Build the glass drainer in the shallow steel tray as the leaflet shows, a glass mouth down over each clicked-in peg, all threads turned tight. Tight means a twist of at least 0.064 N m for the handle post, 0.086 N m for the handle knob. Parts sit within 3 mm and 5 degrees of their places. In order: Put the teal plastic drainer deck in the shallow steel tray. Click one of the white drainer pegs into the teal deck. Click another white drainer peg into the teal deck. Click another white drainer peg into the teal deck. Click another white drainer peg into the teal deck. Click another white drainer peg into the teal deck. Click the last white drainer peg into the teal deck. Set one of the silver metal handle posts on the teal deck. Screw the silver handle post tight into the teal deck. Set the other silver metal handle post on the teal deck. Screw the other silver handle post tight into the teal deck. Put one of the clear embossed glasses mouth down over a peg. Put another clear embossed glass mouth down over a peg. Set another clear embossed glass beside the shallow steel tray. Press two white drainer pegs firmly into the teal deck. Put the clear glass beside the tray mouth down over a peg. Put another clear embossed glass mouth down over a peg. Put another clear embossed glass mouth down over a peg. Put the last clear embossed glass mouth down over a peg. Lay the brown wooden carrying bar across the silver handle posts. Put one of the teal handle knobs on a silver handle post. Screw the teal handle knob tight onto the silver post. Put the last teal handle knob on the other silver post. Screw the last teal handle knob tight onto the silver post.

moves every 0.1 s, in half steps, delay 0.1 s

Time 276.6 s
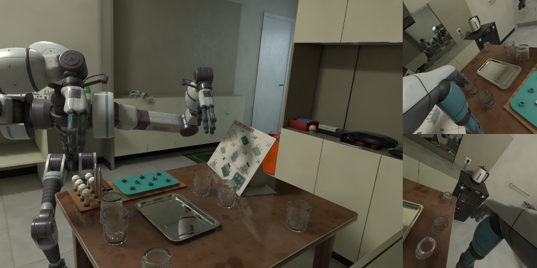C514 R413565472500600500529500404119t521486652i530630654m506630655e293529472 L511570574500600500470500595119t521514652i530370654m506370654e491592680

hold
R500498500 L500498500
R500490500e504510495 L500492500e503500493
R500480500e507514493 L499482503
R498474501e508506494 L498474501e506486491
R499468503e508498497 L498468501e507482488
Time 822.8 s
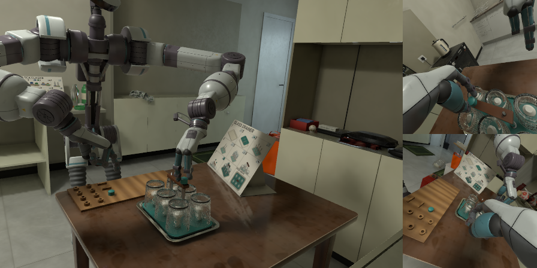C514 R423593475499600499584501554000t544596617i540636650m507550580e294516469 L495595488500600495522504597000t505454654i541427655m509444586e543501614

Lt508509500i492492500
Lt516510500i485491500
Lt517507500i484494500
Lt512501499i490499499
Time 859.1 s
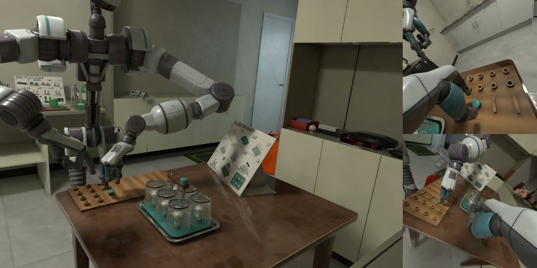C514 R406592464499600499584501554000t544596617i540636650m507550580e281513474 L420624529500600499546501589022t522471654i522412655m508446593e531540606

L499542503
L500534500
L498522501
L500508500
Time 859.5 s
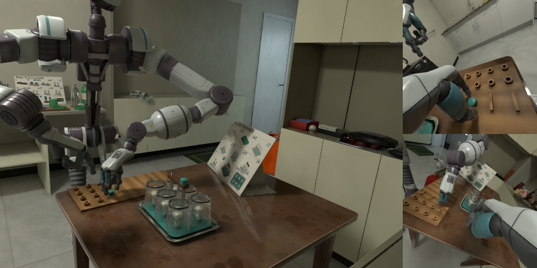C514 R406592464499600499584501554000t544596617i540636650m507550580e281513474 L419632529498600497546504589022t522471654i522412655m508446593e530544608

Lt499497500i500502500
Lt500493500i501506500
Lt500490500i501509500
Lt500488500i501511500
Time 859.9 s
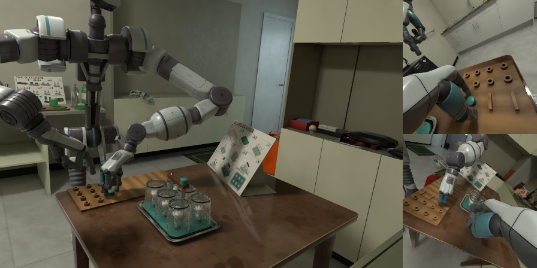C514 R406593464499600499584501554000t544596617i540636650m507550580e281513474 L419632529498600497546504589017t521468654i523416655m508446593e530544608

Lt500496499i500503499
L500502500498500501500t500493498i501506498m500500497
Lt501489497i502510497m500501496
Lt501489497
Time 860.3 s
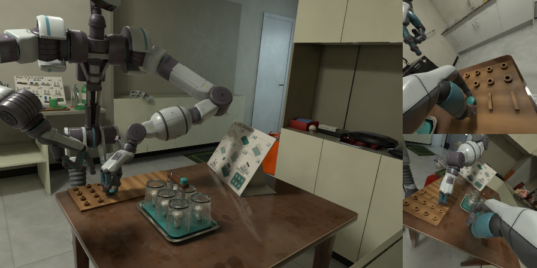C514 R406593464499600499584501554000t544596617i540636650m507550580e281513474 L419632529498600496546504589009t521463653i523421654m508446591e530545609

Lt501489497m500500496
Lm500500496
Li501510497m500500496
Lm500500496
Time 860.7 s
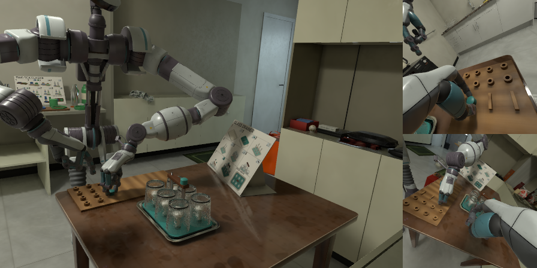C514 R406593464499600499584501554000t544596617i540636650m507550580e281513474 L419632529498600496546504589008t522462653i524421655m509446586e530545609

hold
L500496500m500500496
L502474499
L505448496m500499497
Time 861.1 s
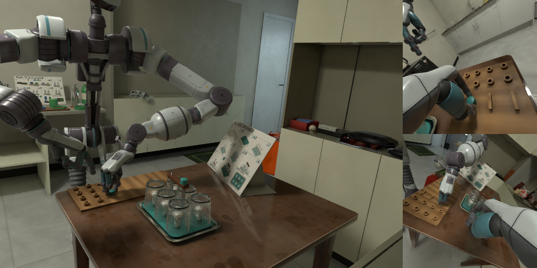C514 R406593464499600499584501554000t544596617i540636650m507550580e281513474 L419631529498600496546504589008t522462653i523422654m509446582e530544609

L522426490500498500500e524446496
L543418483500496500500
L569428473500494500500m500499499
L586444467502490499500
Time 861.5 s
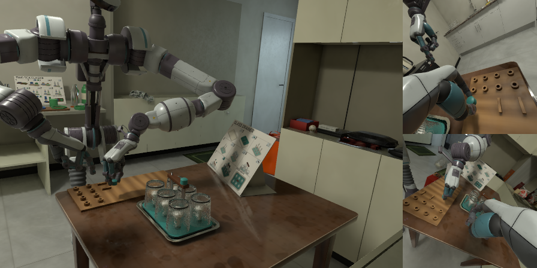C514 R406592464499600499584501554000t544596617i540636650m507550580e281513474 L426616527498600496544505590008t522462653i523422654m509445580e536531611

L594452467503488501500e528430532
L596454466501490502500e525430534
L595454464500490500500e521434535
L594452465500488500500e516440533
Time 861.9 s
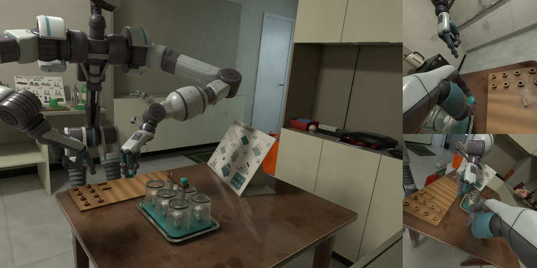C514 R406593464499600499584501554000t544596617i540636650m507550580e281513474 L446605519498600496537505593009t522462653i523422654m509445579e541517619

L594452465500488500500e514444529
L594454467500490500500e512448528
L594454467500490500500e509450526
L594452465499490498500
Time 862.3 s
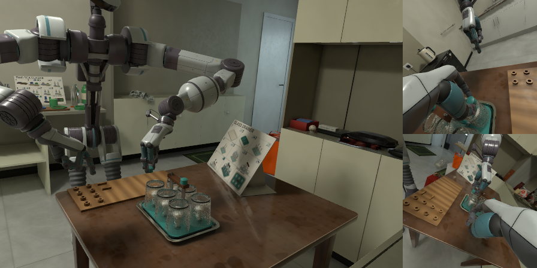C514 R406593464499600499584501554000t544596617i540636650m507550580e281513474 L466595511498600496530505595009t522462653i523422654m509445579e544505625

L589460469501490497500
L575468473502490499500
L551494482
L526520491
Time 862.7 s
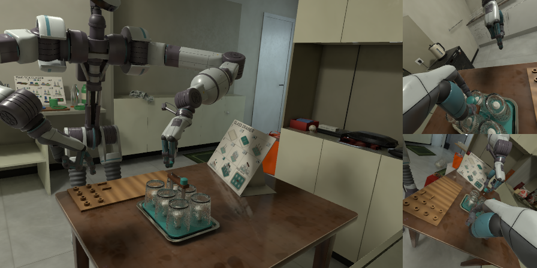C514 R406593464499600499584501554000t544596617i540636650m507550580e281513474 L483588505499600496523504597009t522462653i523422654m509445579e545499628

L509522497
L502508499
L500500500497498499500
hold
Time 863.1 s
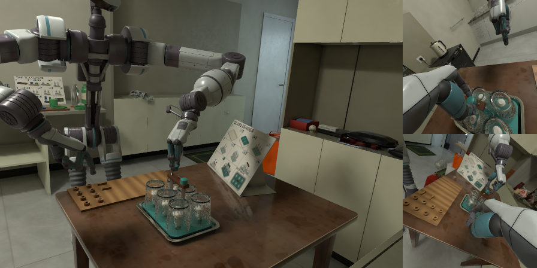C514 R406592464499600499584501554000t544596617i540636650m507550580e281513474 L485591504499600496522504597009t522462653i523422654m509445579e545501627

hold
hold
L496502501
L492504503
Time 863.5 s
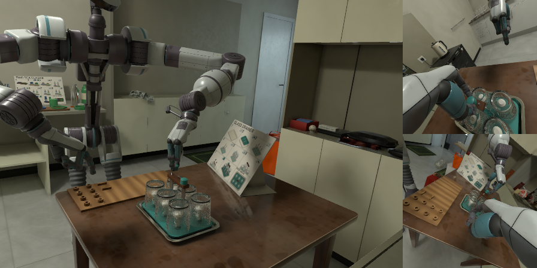C514 R406592464499600499584501554000t544596617i540636650m507550580e281513474 L485591504499600496522505597009t522462653i523422654m509445579e545501628

L491506505
L489506506501502502500
L489506506
L493506505
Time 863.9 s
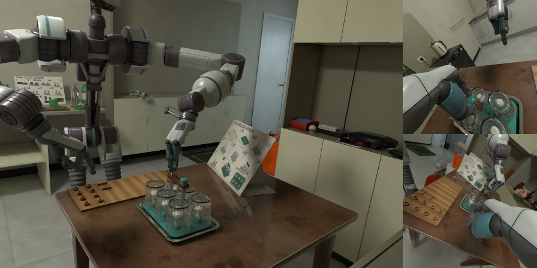C514 R406593464499600499584501554000t544596617i540636650m507550580e281513474 L483592505498600496522505597009t522462653i523422654m509445579e545502628

L499508503
L500508500e501496497
L500508500
L500508500
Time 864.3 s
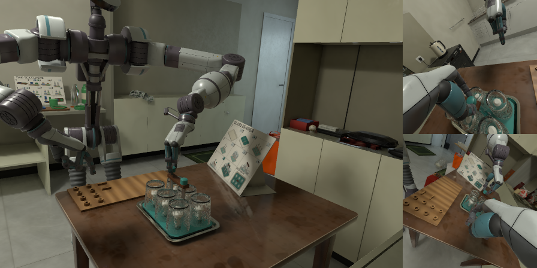C514 R406593464499600499584501554000t544596617i540636650m507550580e281513474 L483594506498600496523505597009t522462653i523422654m509445579e545502627

L500508500
L500508500
L500510500
L500500500
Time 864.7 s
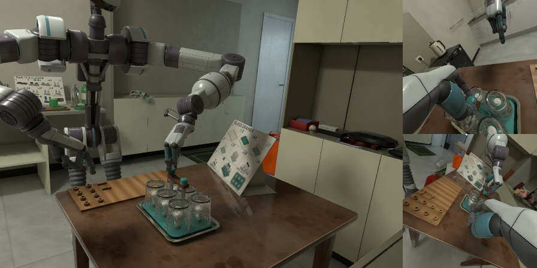C514 R406592464499600499584501554000t544596617i540636650m507550580e281513474 L483595505498600496523505597009t522462653i523422654m509445579e544503627

hold
hold
hold
hold
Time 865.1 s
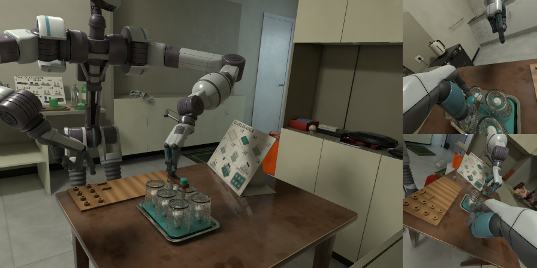C514 R406593464499600499584501554000t544596617i540636650m507550580e281513474 L483595505498600496523504597008t522462653i523421655m509445579e545503627

hold
hold
L500504500
L501506502498498501500
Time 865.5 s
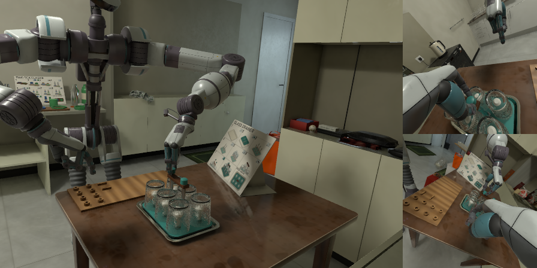C514 R406593464499600499584501554000t544596617i540636650m507550580e281513474 L483595505498600496523504597008t522462653i523421655m509445579e545503627

L501506502
L501506502
L500508500
L500508500
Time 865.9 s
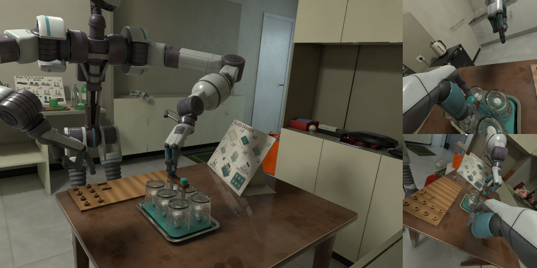C514 R406592464499600499584501554000t544596617i540636650m507550580e281513474 L483596505498600495522506597008t522461653i523421655m509445579e544504627

L500500500
hold
hold
hold
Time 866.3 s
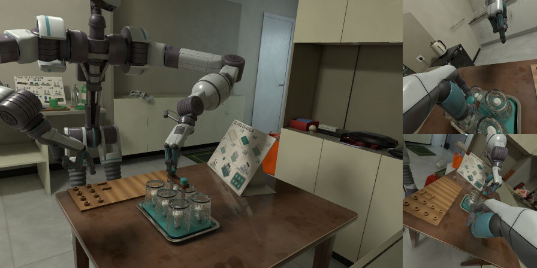C514 R406593464499600499584501554000t544596617i540636650m507550580e281513474 L483596505498600495522505597008t522461653i523421654m509445579e544504627

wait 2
Lt501492498i501508498
Lt500498499i500502499m500500502
Lt500505500i500495500m500500503
Lm500500504
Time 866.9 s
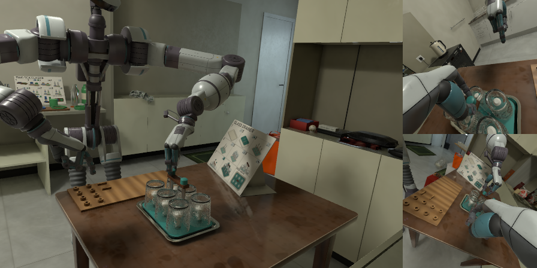C514 R406593464499600499584501554000t544596617i540636650m507550580e281513474 L483596505498600495522505597009t521462653i523420654m509445580e544504627

hold
L500500500m500500503
hold
Lt500499500i500502500m500500502
Lt500495499i500505499
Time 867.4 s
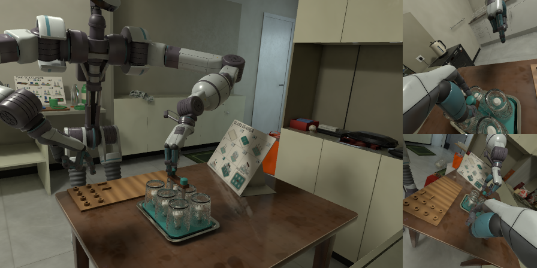C514 R406592464499600499584501554000t544596617i540636650m507550580e281513474 L483596505498600495522505597015t521466653i523416655m509445585e544504628

Lt501491499i501509499m500500502
Lt501489499i501511499
Lt499491499i502509499
Lt498492498
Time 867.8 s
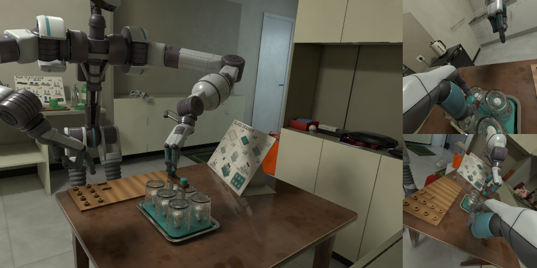C514 R406592464499600499584501554000t544596617i540636650m507550580e281513474 L483596505498600495522505597008t522461653i524420655m509445586e544504628

Lt496491498i504509498
Lt496490498i505510497
Lt495489498i506511497m500500501
Lt496488498i506511497
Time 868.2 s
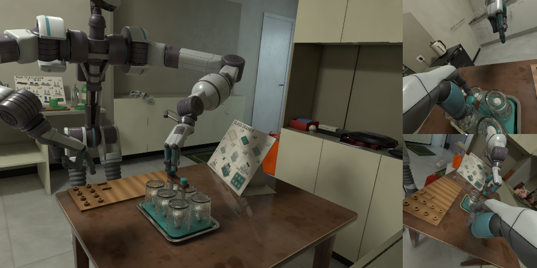C514 R406593464499600499584501554000t544596617i540636650m507550580e281513474 L483596505498600495522505597007t515460653i530421655m509445587e544504628

Lt496487499i504512498
Lt498488499i503512498
Lt500488499i501512498
Lt497498500i503503500
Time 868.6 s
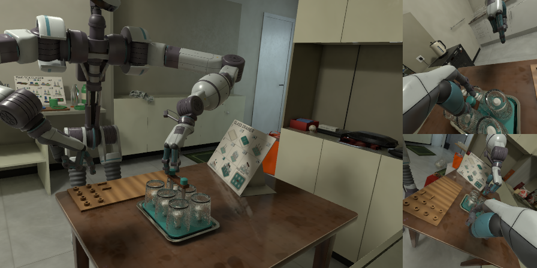C514 R406592464499600499584501554000t544596617i540636650m507550580e281513474 L483596506498600495522505597000t507454653i537427655m509445587e544504628

Lt496501500i504499500
Lt497503500i503497500
Lt502506500i499494500
L500500500t509509500i492491500
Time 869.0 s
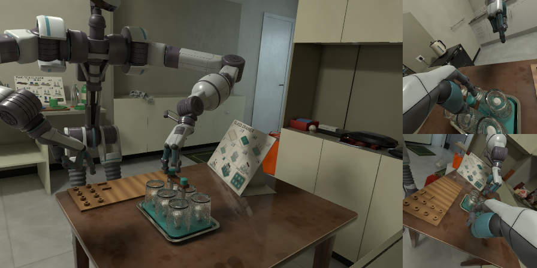C514 R406593464499600499584501554000t544596617i540636650m507550580e281513474 L483596505498600495522505597001t504457653i541425655m509445587e544504627

Lt515509500i486491500
Lt515507499i486494499
Lt510500499i491501499
Lt504494499i496507499
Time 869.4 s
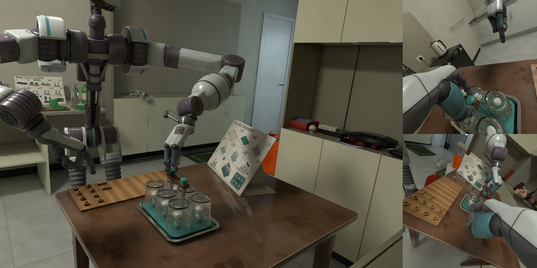C514 R406592464499600499584501554000t544596617i540636650m507550580e281513474 L483596506498600495522505597014t521465652i525417654m509445587e544504628

Lt502490499i500511499
Lt499491499i501510499
Li502509498
Lt497491498i503509497
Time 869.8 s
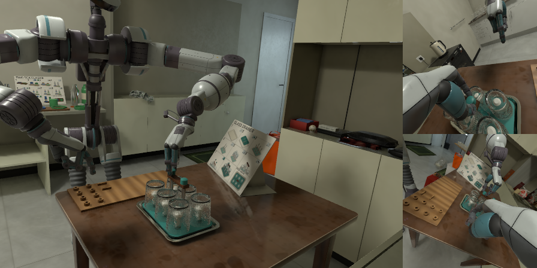C514 R406592464499600499584501554000t544596617i540636650m507550580e281513474 L483596505498600495522505597009t521461653i524420655m509445587e544504628

Lt496491498i504510497
Lt495490498i505511497
Lt496489499i506511498
Lt496488499i505512498
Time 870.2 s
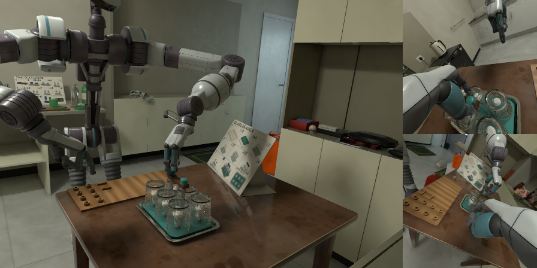C514 R406593464499600499584501554000t544596617i540636650m507550580e281513474 L483596506498600495522505597005t513459653i531422655m509445587e544504628

Lt497488499i504512498
Lt499488499i502512498
Lt497497500i503504500
Lt496500500i504500500
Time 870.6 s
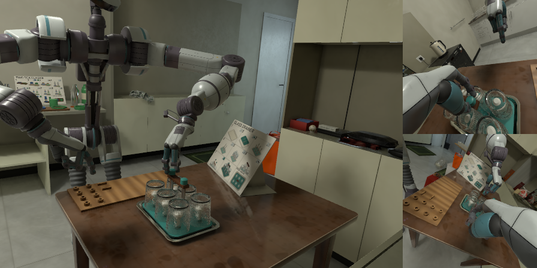C514 R406592464499600499584501554000t544596617i540636650m507550580e281513474 L483596506498600495522505597000t506454653i538428655m509445587e544504628

Lt496502499i504498499
Lt499504499i501496499
Lt506508500i495492500
Lt513509500i487491500
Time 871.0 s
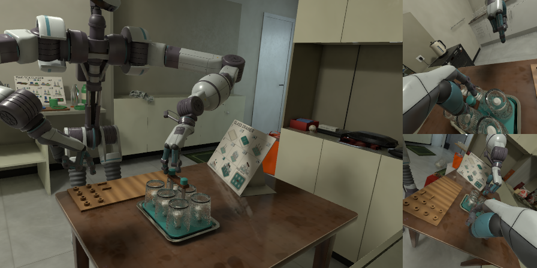C514 R406593464499600499584501554000t544596617i540636650m507550580e281513474 L483596505498600495522505597004t505458653i539423654m509445587e544504628

Lt516508500i485493500
Lt512503500i489498500
Lt507497499i495504499
Lt503491499i499509499
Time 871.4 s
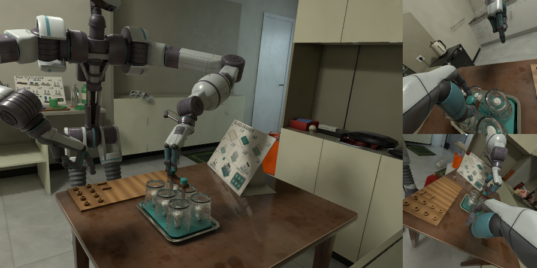C514 R406592464499600499584501554000t544596617i540636650m507550580e281513474 L483596506498600495522505597012t521464653i524418655m509445587e544504628

Lt501489498i500511498
Lt498492499i501510499
Lt497492498i502509498
Lt496491499i504510498
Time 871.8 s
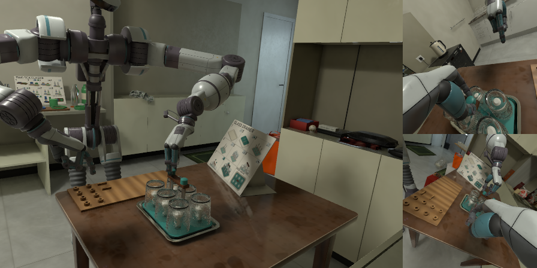C514 R406592464499600499584501554000t544596617i540636650m507550580e281513474 L483596505498600495522505597008t520461653i524420655m509445587e544504628

Lt496490498i506510497
Lt495489498i506511497
Lt496488498i506512497
Lt497488499i504512498
